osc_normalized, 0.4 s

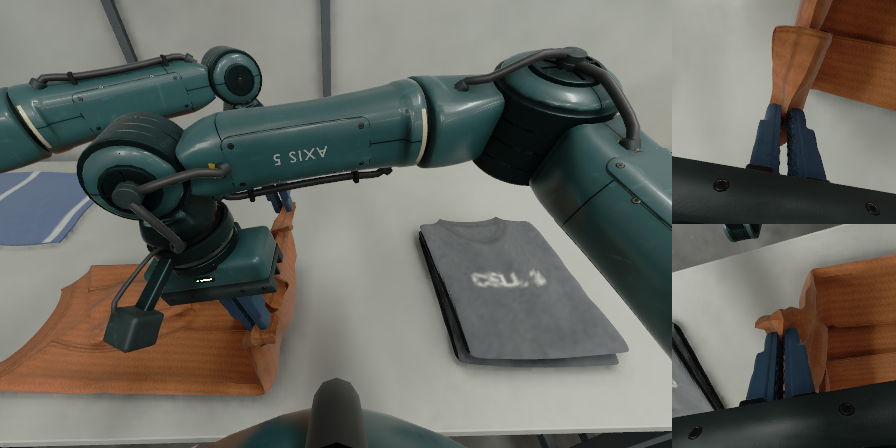R 295 94 1021, 0 -20 -98, -1 98 -20, 4. L 510 92 1022, 1 -19 -98, 1 98 -19, 8. Base. Head 0 42. Camera 113 0 1335, 74 0 -67, 0 -100 0

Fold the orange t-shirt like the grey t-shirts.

[0.001, -0.022, 0.000, 0.000, 0.000, 0.000, 0.98, 0.000, -0.026, 0.000, 0.000, 0.000, 0.000, 0.87, 0.001, 0.015, 0.000, 0.000, 0.000]
